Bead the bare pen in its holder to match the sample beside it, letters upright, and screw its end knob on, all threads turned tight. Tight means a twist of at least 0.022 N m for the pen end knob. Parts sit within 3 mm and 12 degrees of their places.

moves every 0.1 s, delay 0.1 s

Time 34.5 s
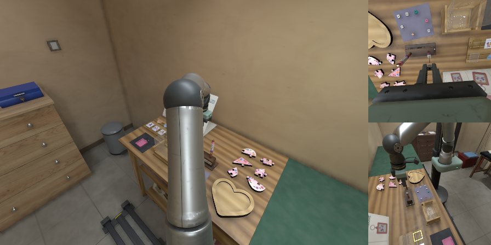C537 R520634419500600500425500567011e499544337

R500516500
R500511500
R500512500
R500516500
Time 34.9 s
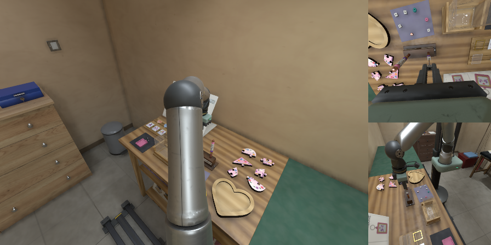C537 R520641419500600500425500567011e499545339

R500522499
R500526499
R500523499
R500514500
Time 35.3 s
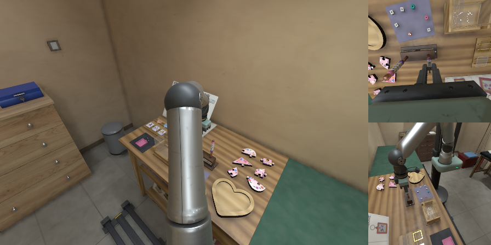C537 R520651418500600500425500567011e499549343

R500506500
hold
hold
hold
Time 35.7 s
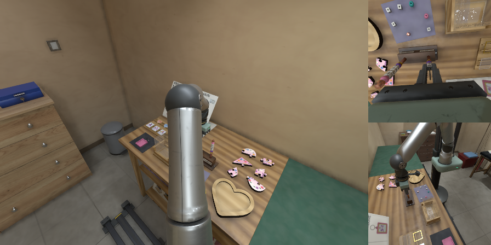C537 R520654418500600500425500567011e499549343

R500500500500500500512
hold
hold
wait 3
R493499492
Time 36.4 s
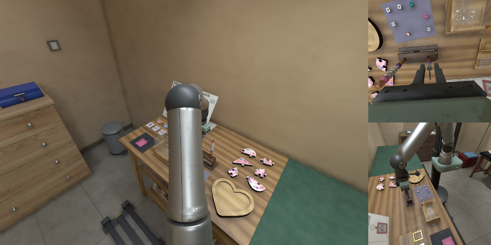C537 R520654418500600500425500567023e499549343

R486498482
R484499470500498500500
R487503461500494500500
R497509456500490500500
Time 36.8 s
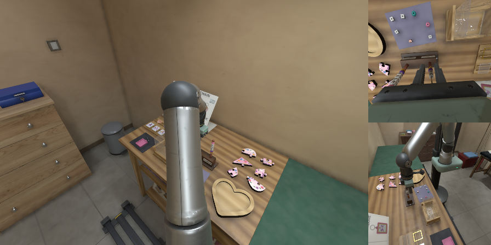C537 R515654409500600500424500565023e496542335

R507514455500488500500
R513516455500487500500
R513517455499486500500
R512521459499486500500
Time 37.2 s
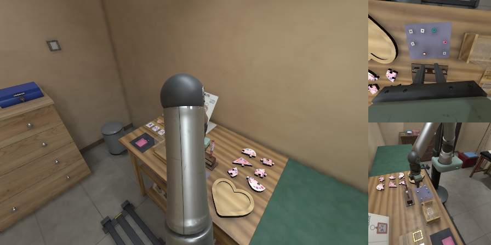C537 R517660389500600501413500549023e501536327

R511525464500488500500
R507531476500493500500
R503534488
R501530496
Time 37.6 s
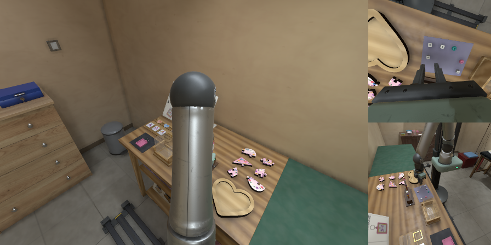C537 R521672376500600500407500536023e505538331

R500521499
R500511500
hold
R500500500
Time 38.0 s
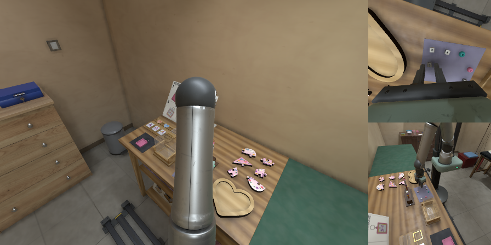C537 R521680375500600500407500536023e506541335

hold
hold
R500505500500500500497
R500511500500500500496
R500511500500500500497
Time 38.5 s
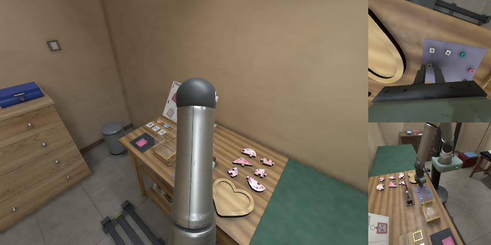C537 R521682375500600500407500536019e507543337

R500508500
R501505500
hold
hold
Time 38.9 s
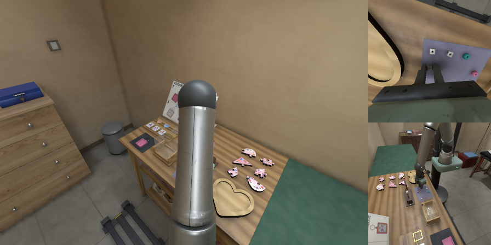C537 R522685375500600500407500536017e507544338

R500500500500500500497
R500500500500500500496
R500500500500500500497
hold
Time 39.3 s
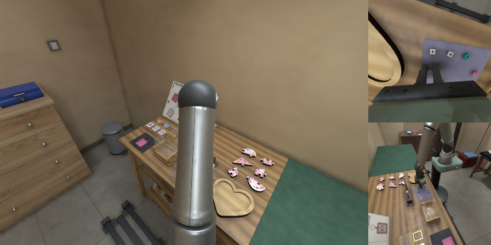C537 R522685375500600500407500536012e507544338

R500500500500500500497
hold
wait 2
R500488500
R500475503
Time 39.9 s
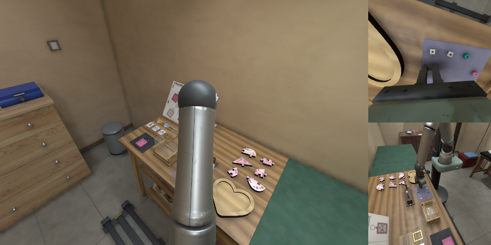C537 R521684375500600500407500536011e507543337

R499464509500504500500
R498458516500508500500
R497454520500510500500
R497454523499510500500
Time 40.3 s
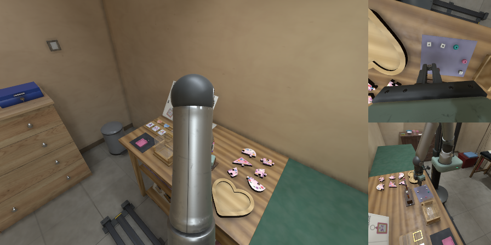C537 R521667380500600500410500544011e502536327

R497455524499510500500
R497455524500511500500
R498455525500512500500
R498457528500511500500
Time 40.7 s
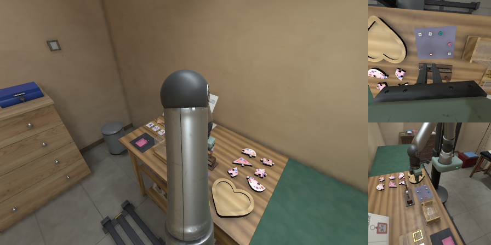C537 R520647390500600500419500558011e499532322

R496465534500508500500
R496474540500505500500
R496486544
R498496543
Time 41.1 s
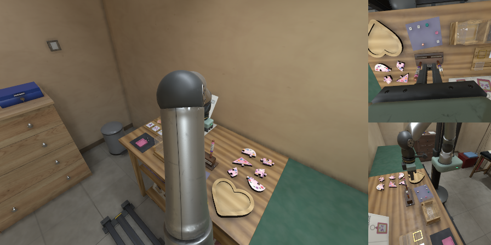C537 R518632406500600500425500567011e497537329

R503505533500500500500
R507509520e507513518
R505506509
hold
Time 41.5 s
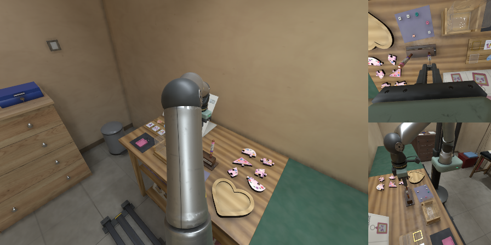C537 R520634418500600499426500567011e499543337

hold
hold
hold
hold
R500509500
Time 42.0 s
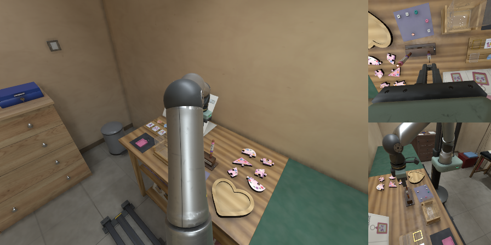C537 R520634419500600500425500567011e499543337

R500516500
R500515500
R501511500
R501510499
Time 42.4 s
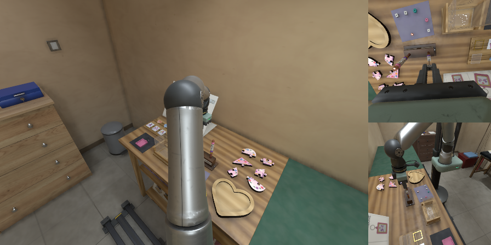C537 R520640419500600500425500567011e499545339

R500512500
R500517500
R500522499
R500519499
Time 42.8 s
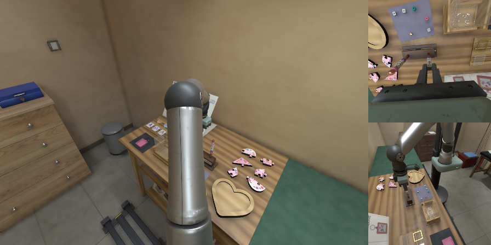C537 R520646419500600500425500567011e499547341

R499512499
R500505500
hold
hold
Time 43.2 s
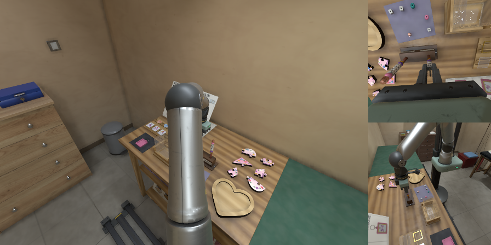C537 R520651418500600500425500567011e499548342

hold
R500500500500500500512
hold
hold
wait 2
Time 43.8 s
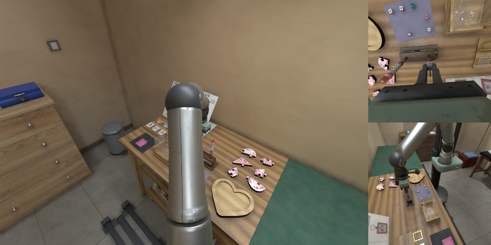C537 R520651418500600500425500567011e499548342

hold
hold
hold
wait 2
R492498492
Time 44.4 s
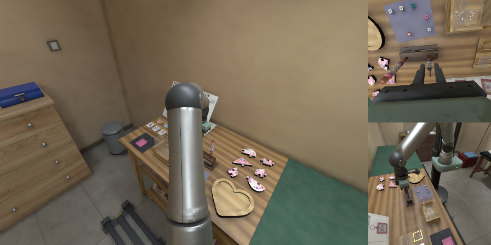C537 R520651418500600500425500567023e499548342

R484498481
R479500469500501500500
R480505460
R485512455500502500500
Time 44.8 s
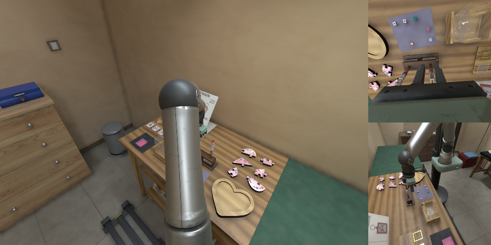C537 R512652406500600500426500567023e495541334

R491517453500502500500
R494519453500502500500
R495520453500503500500
R495523455499503500500
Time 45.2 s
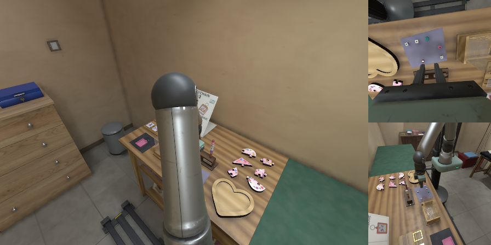C537 R509660385500600501429499570023e494535325

R495526460499502500500
R496532473
R498537485500501500500
R500532495
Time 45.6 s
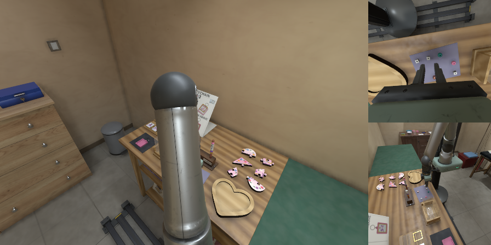C537 R507674372500600500430500572023e494537328

R500522498
R500511500
hold
hold
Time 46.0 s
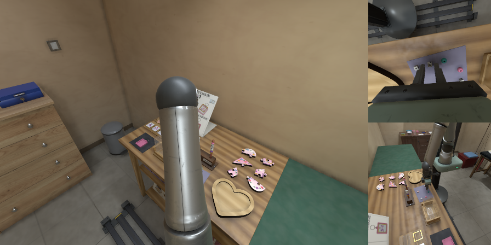C537 R507680372500600500430500572023e495540333

R500500500
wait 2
R500505501500500500497
R499511501500500500496
R499512500
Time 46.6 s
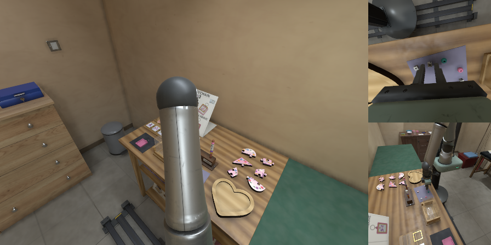C537 R507682372500600500430500572019e496542335

R500509500500500500497
hold
R500501500
hold
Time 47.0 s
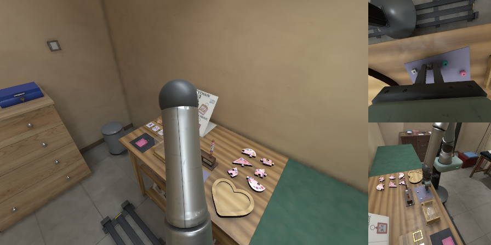C537 R507685372500600500430500572016e496543337

R500500500500500500497
R500500500500500500496
R500500500500500500497
hold
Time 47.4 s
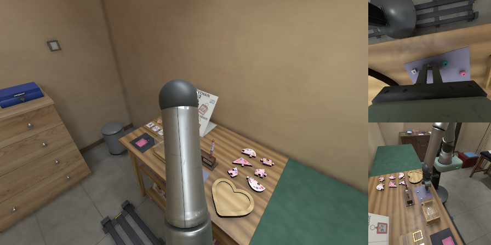C537 R507685372500600500430500572012e496543337

hold
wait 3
R500488501
R501474503
R503463509500499500500
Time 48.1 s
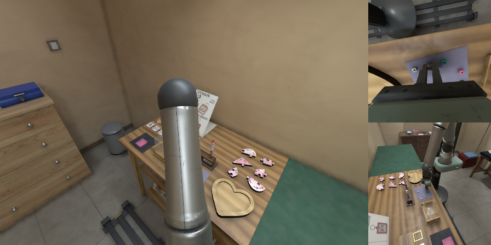C537 R507679373500600500430500572012e495540333

R504457518
R505453523500498500500
R506453524500497500500
R506453526499498500500
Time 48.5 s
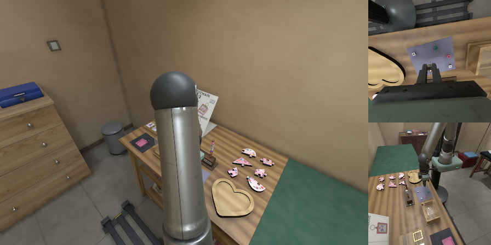C537 R509659382500600501428499570012e494533322

R506454526499498500500
R506456528500498500500
R507458531500498500500
R508466537500498500500
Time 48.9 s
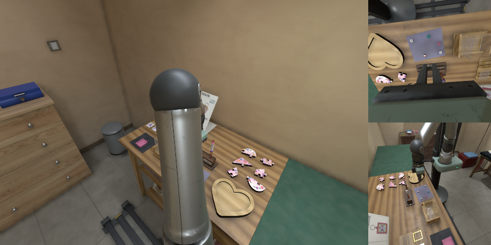C537 R512639394500600500426500568012e495532320

R510475543
R512487546
R512497544
R512505533
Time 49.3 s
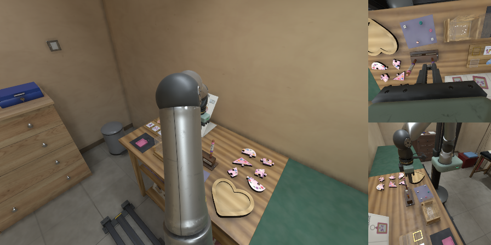C537 R517632413500600500426500567012e497540332

R511509520
R506507509
hold
hold
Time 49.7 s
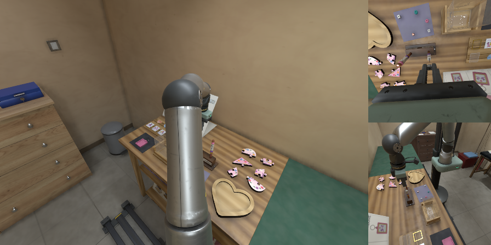C537 R520634419500600500426500567012e498544337

hold
hold
R500508500
R500516500
R500516501
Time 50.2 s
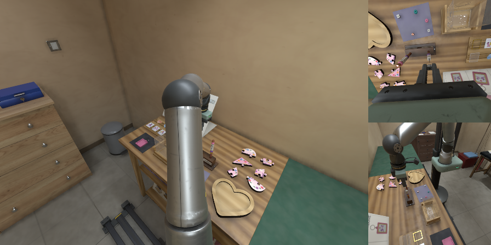C537 R520637419500600500426500567012e498544338

R500512500
R500514499
R500517499
R500516500
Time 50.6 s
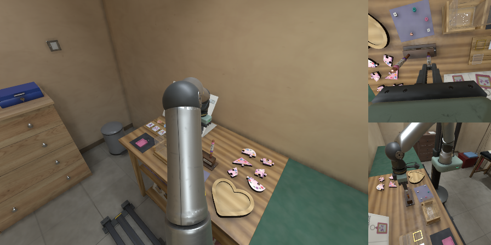C537 R520643419500600500426500567012e498546340

R500512500
R500507500
hold
hold
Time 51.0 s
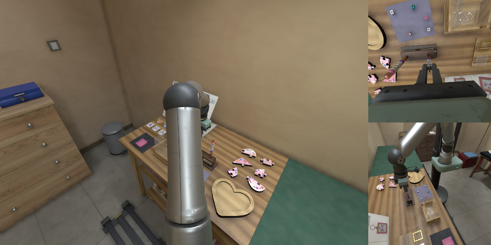C537 R520648419500600500426500567012e498548342

R499500500500500500512
hold
R500500499
hold
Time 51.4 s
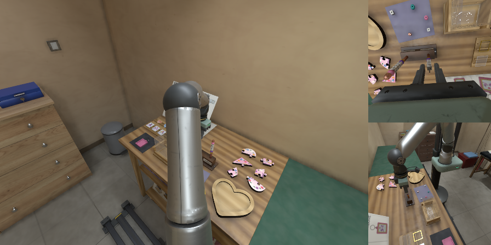C537 R520648419500600500426500567024e498547341

hold
hold
R492498492
R483498482
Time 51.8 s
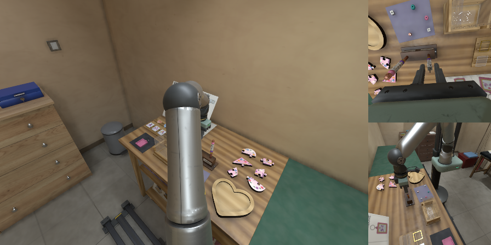C537 R518648417499600500426500567024e497546340

R475503472
R471512467500500500503
R470522467
R472530469
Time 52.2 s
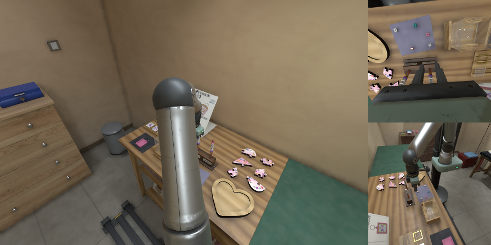C537 R506653404500600500426499567027e492540333

R475535472
R478537475
R485539483
R492540491
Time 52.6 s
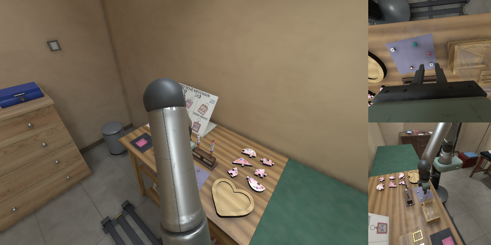C537 R497669393500600500426500567027e487543334

R497533497
R500523499
R500512500500500500500
R500504500
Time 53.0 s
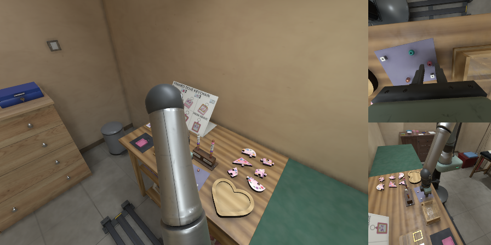C537 R496680392500600500426500567027e487548340

hold
hold
hold
R500505500500500500497
R499511500
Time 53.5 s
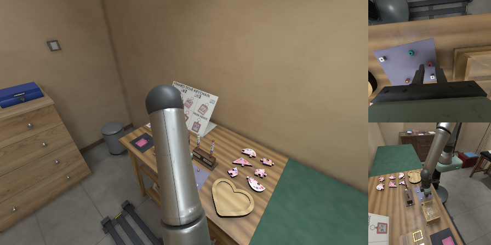C537 R496681392500600500426500567024e487549341

R499512501500500500497
R500509500
R500505500
hold
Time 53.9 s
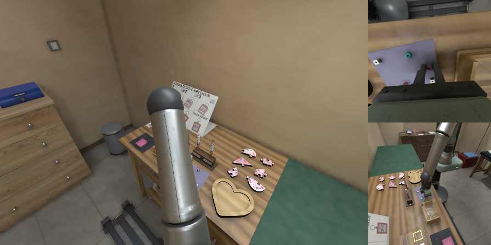C537 R496685392500600500426500567021e487551343

hold
R501500500500500500497
hold
R500500500500500500497
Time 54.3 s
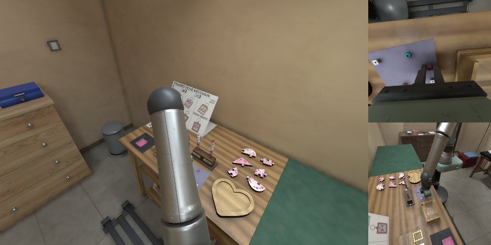C537 R496685392500600500426500567018e487551343

hold
R500500500500500500497
hold
hold
R500500500500500500496
R500500500500500500508
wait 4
R500489500
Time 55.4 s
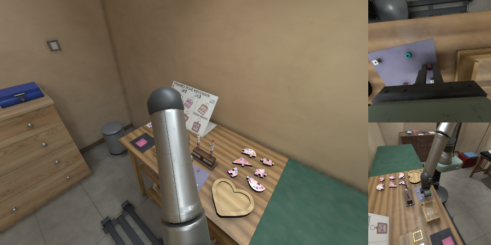C537 R496685392500600500426500567015e487551343

R501477501
R504466504
R507460509
R510456511
